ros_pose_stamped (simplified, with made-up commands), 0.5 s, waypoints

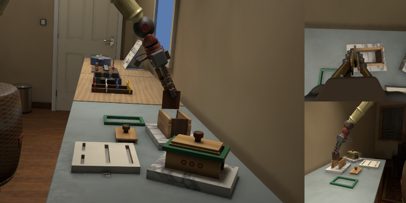R 769 59 180, 48 5 -88, 11 -99 1, 7. Camera 501 -1336 439, 13 97 -21, 99 -12 8
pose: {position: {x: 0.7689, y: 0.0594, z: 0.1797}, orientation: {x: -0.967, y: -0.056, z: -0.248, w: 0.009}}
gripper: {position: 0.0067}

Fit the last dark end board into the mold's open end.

pose: {position: {x: 0.7687, y: 0.0599, z: 0.1685}, orientation: {x: -0.968, y: -0.057, z: -0.246, w: 0.012}}
gripper: {position: 0.0000}
